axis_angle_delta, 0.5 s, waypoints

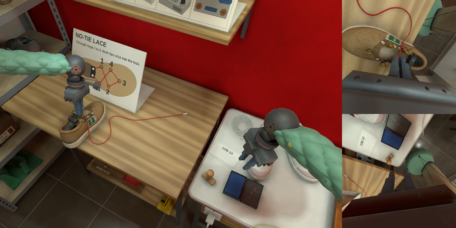R 570 -431 196, -11 24 -97, -90 -44 0, 24. L 689 264 113, -37 1 -93, -93 4 37, 6. Base. Camera 151 -287 928, 60 16 -79, 24 -97 -1

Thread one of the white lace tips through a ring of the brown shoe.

right position: 0.0 0.0 0.0
left position: -0.1 1.0 0.1; rotation: -0.99 -0.14 0.00 0.4; gripper: 0.6
base: 0.0 0.0 0.0
